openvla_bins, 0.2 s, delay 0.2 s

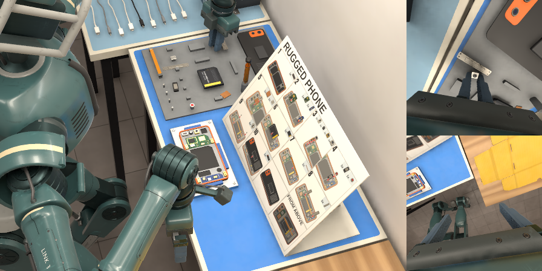R -51 177 1257, -2 61 79, 14 79 -60, 110. L 34 -260 1886, -14 67 73, 62 63 -47, 14. Base. Camera 1360, 2 -61 -79

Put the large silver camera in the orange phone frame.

128 128 128 128 128 128 255 129 121 117 128 128 128 27 128 128 128
